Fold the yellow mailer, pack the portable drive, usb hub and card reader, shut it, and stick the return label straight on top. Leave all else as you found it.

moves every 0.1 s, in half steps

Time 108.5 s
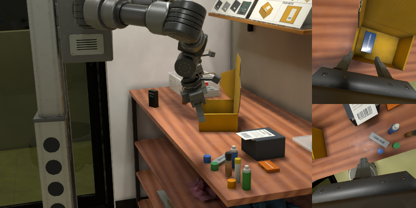C515 R537628644524596516510514401000e520535577 L548629758532594495497496400064e516537816

L401492589486484509500e420494611
L404500587486484509500
L416502571491486509500
L434500551494490507500
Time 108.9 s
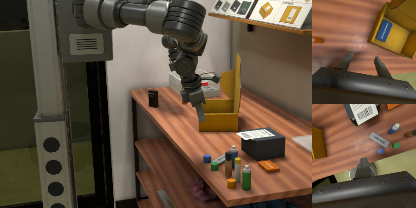C515 R537628644524596516510514401000e520535577 L529627775528595490508487401064e499537837

L463500524
L488500508
hold
hold
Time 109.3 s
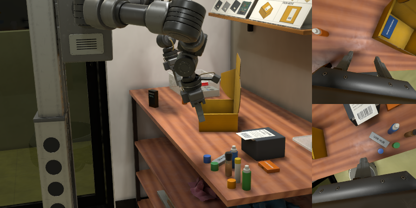C515 R537628644524596516510514401000e520535577 L525627778527596490510486401064e495537841

L500500500
hold
B500500505
B500500518
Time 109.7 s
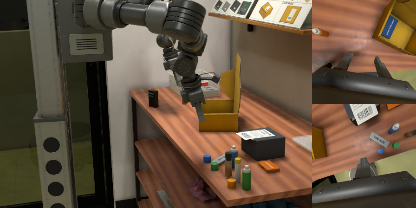C515 R537628644524596516510514401000e520535577 L524627778527596490510487401064e494537841

R501500502 B500500537
L498500505 B500500554
B500500562
B500500561
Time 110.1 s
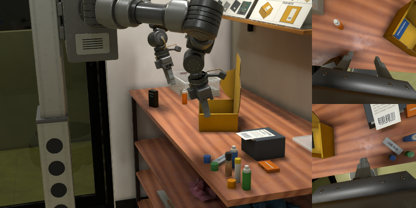C515 R544628660522596519523514404000e536535591 L513627791528596493523487404064e475537849

B500500553
B500500538
L502500495 B500500518
hold
